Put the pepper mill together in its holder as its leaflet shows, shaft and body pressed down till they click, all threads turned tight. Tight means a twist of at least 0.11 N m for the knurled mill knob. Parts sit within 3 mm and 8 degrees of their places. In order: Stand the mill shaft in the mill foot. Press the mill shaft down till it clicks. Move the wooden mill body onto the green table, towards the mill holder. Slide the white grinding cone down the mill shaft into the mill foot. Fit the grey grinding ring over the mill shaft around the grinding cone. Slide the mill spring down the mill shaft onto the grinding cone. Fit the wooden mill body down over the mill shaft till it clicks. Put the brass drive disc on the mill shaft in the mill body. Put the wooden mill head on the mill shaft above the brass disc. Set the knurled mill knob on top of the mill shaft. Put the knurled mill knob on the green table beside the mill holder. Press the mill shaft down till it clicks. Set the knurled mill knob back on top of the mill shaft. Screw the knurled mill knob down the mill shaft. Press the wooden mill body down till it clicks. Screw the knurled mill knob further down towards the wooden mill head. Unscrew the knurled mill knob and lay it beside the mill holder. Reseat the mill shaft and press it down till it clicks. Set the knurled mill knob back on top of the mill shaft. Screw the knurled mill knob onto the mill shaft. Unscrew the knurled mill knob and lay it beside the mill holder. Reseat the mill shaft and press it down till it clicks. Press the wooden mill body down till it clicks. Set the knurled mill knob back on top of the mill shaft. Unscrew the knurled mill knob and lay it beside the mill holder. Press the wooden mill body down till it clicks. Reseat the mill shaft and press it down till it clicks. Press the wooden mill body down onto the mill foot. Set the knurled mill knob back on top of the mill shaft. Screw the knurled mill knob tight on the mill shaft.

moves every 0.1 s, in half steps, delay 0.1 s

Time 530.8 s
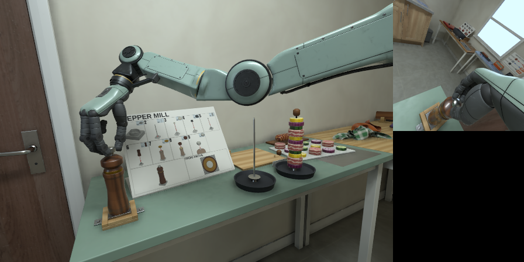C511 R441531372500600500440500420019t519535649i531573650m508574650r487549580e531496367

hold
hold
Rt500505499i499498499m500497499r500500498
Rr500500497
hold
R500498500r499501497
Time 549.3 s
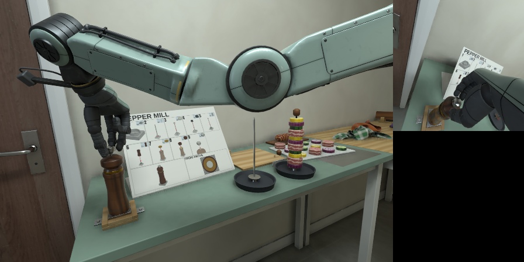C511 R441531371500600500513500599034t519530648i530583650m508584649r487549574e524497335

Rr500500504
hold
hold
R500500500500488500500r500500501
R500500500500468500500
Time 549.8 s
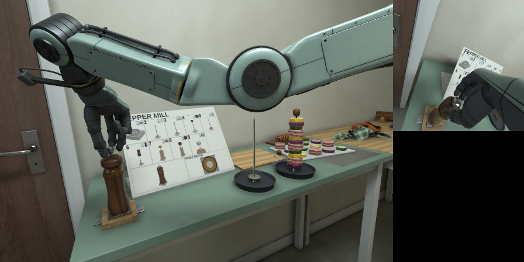C511 R440531371500600500513500599034t519529648i530582650m508583650r487549579e524497335

R501500502500454500500
R501500502500446500500
R501500502500436500500
R500500500500428500500
R501500502500424500500
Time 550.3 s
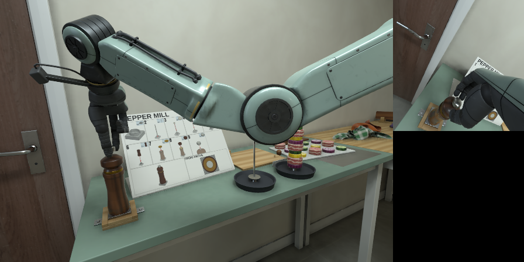C511 R440531371500600500460500592034t519529648i530582650m508583650r487549580e533516338

R501502502497420500500
R501502502497416500500
R501500502498414501500
R500500503498414501500
R498500501497414500500
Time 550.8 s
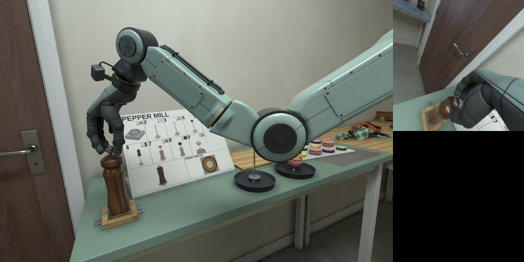C511 R441531372500600501407500536034t519529648i530582650m508583650r487549580e539523350

R500500500497414500500
R500498503496418501500
R500498503496422501500
R500500500497426500500
R500500500497432500500
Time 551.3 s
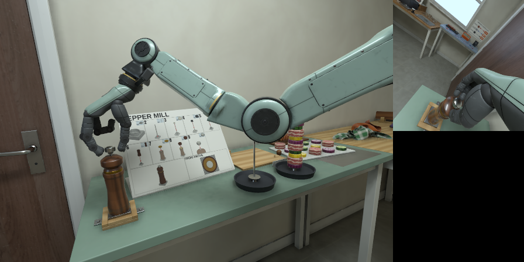C511 R441531372500600501406500465034t519529648i530582650m508583650r487549580e538515360

R500498500497444500500
R500498500499450498500
R500498500499458498500
R500498500498478501500
hold
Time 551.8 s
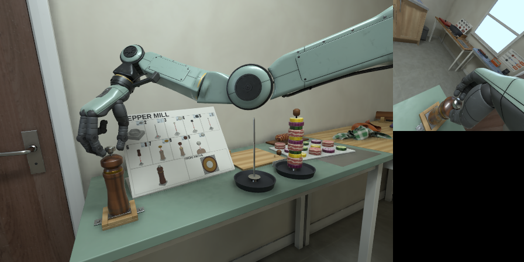C511 R440531372500600500439500420034t519529648i530582650m508583650r487549580e531496367

hold
Rm500499500
Rt500503500i500497500m500495500
Rt500504500i500496500m500495500
Rt500504500i500496500m500495500
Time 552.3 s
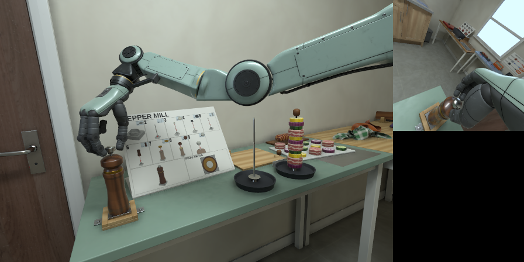C511 R440531372499600500440500420029t519532648i530580650m508579650r487549580e531496367

Rt500504500i500496500m500494500
Rt500503500i500496500m500495500
Rt500503500i500496500m500494500
Rt500504500i500496500m500494499
Rt500499500i500496500m500500499
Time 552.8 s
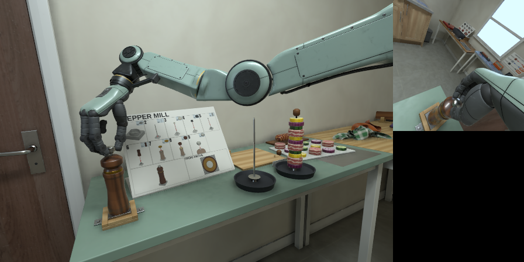C511 R440531372499600500440500420019t520535649i530574650m508572651r487549580e531496367

Ri500496500
Ri500495500
Rt500506499i500499499m500496499
Rt501512498i499498499m499494499r500500497
Rt501511498i499499499m499495499r500500496
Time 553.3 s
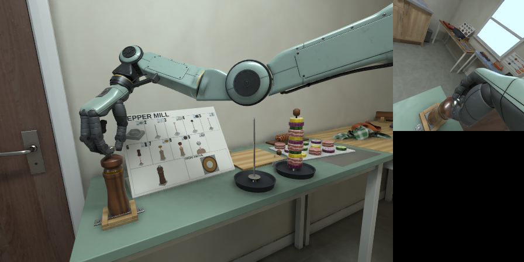C511 R440531372499600500440500420018t519535649i531571650m508572649r487549580e531496367

Rt501509498
Rt500509498i500496499m500495498r500500497
Rt500510497i499495498r500500497
Rm500494497r500500497
Rt500512497i499494498m500493497r500500497
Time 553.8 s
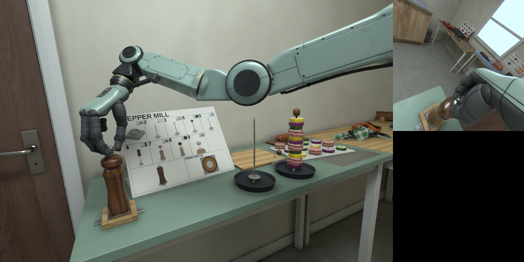C511 R440531372499600500440499420016t520536648i530572649m508572650r487549573e531496367

Rr500501497
R500500500500514500500r500501497
R500500500499534498500t501513497r500501497
R502500499499544498500t501514496m499493497r500501497
R502500499502550499500t501516496i499493498m499492497
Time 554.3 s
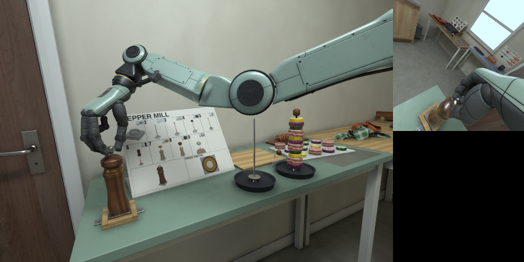C511 R440531372500600499427500432016t520537649i531571649m508571649r487550569e533502366

R502500499502560499500r500502499
R502500499500568500500
R502500499500574500500
R500500500502578499500
R499502498502582499500
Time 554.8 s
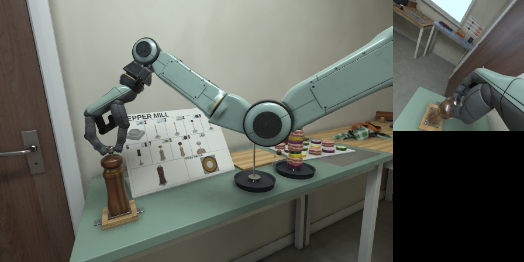C511 R441531372500600499400500497015t520537649i531572650m508572650r487552568e539520356

R500502497502586499500
R500500497502586499500
R499502498503586497500
R499502498503584497500
R500500497503584497500
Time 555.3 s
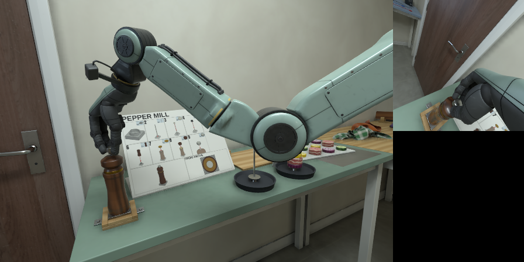C511 R441531372499600499424500565015t520537649i531571650m508571650r487552568e538522345

R500500497503580497500
R499502498502574499500
R499500498500570497500
R500500497500560497500
R499502498502550499500
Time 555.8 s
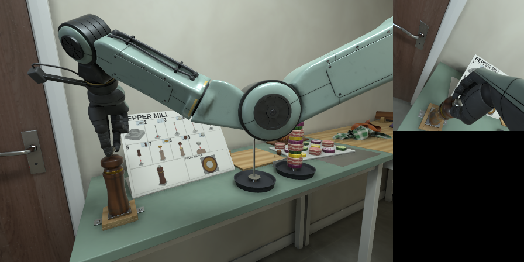C511 R441531371499600499492500600015t520537649i531571650m508571650r487552568e527506336

R500500500502544499500
R502500499500526497500
hold
Rt500514496m500491497
hold
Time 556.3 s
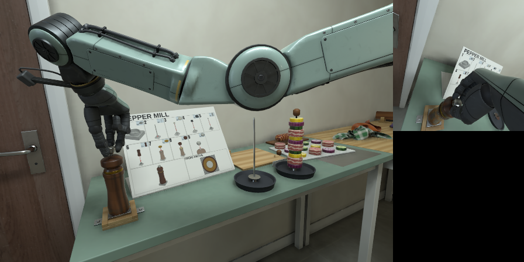C511 R441531371500600500513500599015t520537649i531571650m508571650r487552568e524496335

R500500500500500500500
Rt500509498i499496499m500495498
Rt500502500i500499500m500499500
Rt500499500i500501500m500501500
hold
Ri500501500m500501500
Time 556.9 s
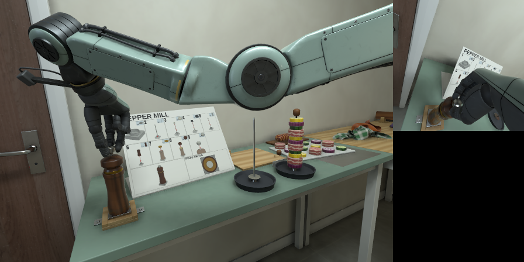C511 R441531371500600500513500599019t520535649i531573650m508573650r487552568e524496335

Rt500499500i500501500m500501500
Rt500496500i500505500m500504500
Rt500492499i500509499m500510499r500498505
Rt500494499i500508500r500497508
Rt500498500m500506500r500497508
Rr500499506
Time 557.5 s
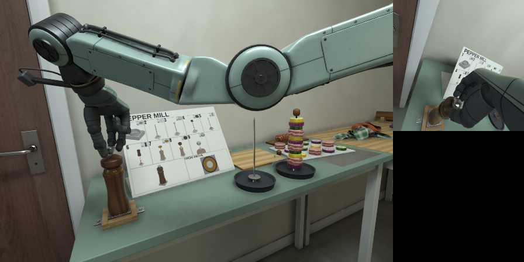C511 R441531371500600500513500599035t520528648i531581650m508582649r487549574e524496335

Rr500499504
Rr500500503
hold
R500500500500492500500
R500500500500472500500
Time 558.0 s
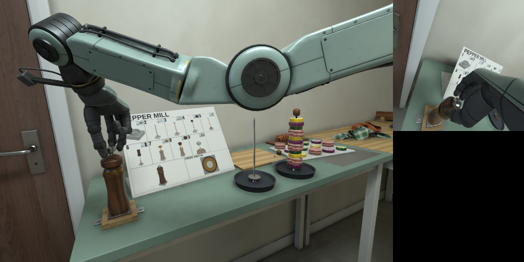C511 R441531371500600500512500599034t520529649i531582650m508583650r487549579e524497335

R501500502500458500500
R501500502500450500500
R500502500500438500500
R500502500498428501500
R501500502498424501500
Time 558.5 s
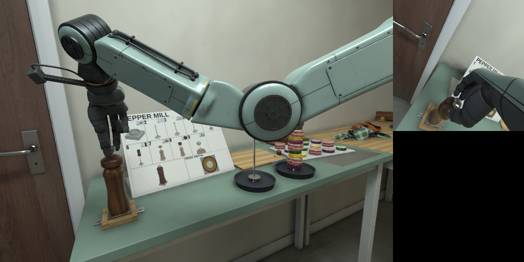C511 R440531371501600500464500593034t520529649i531582650m508583650r487549579e532515338

R501500502498422501500
R501500502498418501500
R500500503498414501500
R500500503498414501500
R500500503497414500500
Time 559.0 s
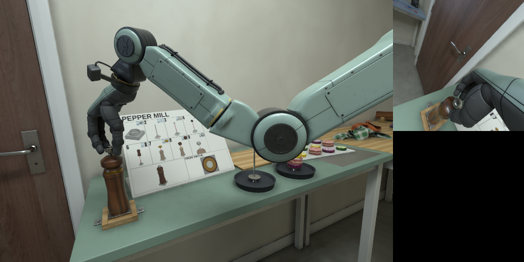C511 R441531371500600501412500548034t520529649i531582650m508583650r487549579e538523346

R500500500497414500500
R500500500497416500500
R500500503497422500500
R500500503497426500500
R498498501497430500500
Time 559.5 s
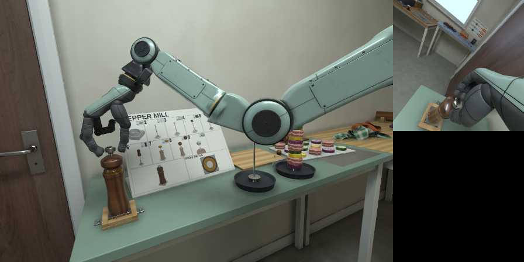C511 R441531372500600501407501462034t520529649i531582650m508583650r487549579e537513361

R500498500497440500500
R500498500497448500500
R500500500497454500500
R503498500497472500500
hold
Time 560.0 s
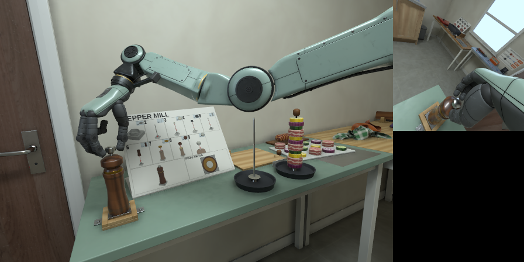C511 R440531372500600500439500421034t520529649i531582650m508583650r487549579e531496367

R500500500500500500500
hold
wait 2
Rt500504500i500497500m500497500
Rt500506500i500495500m500495500
Rm500495500
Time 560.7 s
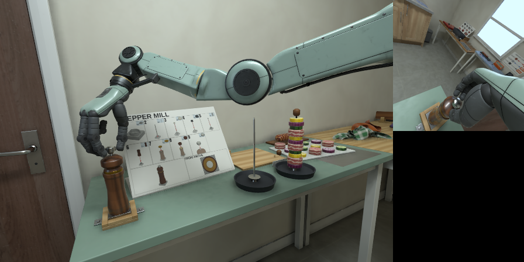C511 R441531372500600500440500420029t520532649i531580650m508581650r487549579e531496367

Rt500505500i500495500m500495500
Rt500504500i500495500m500495500
Rt499505500i500495500m500495500
Rt499502500i500495500m500495500
Ri499499500m500499500
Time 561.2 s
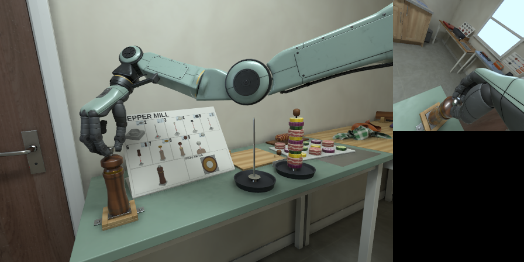C511 R441531372500600500440500420018t519537649i531574650m508574650r487549579e531496367

Rt501507498i499497499m500497499r500500499
Rt502514496i499495498m500496497r500500496
Rt502517494i499492497m500493496
Rt502516495r500500496
R500498500i498491497m499492497r500500497
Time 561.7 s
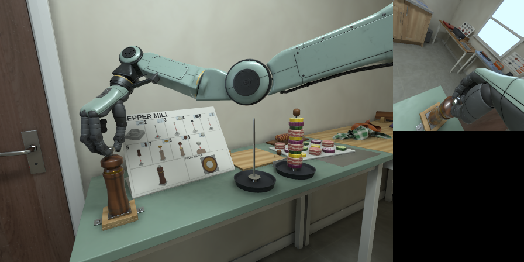C511 R441531372500600500440500420015t520539648i531573650m508573649r487549575e531496367

Rr500500497
Rr500500497
Rr500501497
hold
R500498500500508500500r500501497
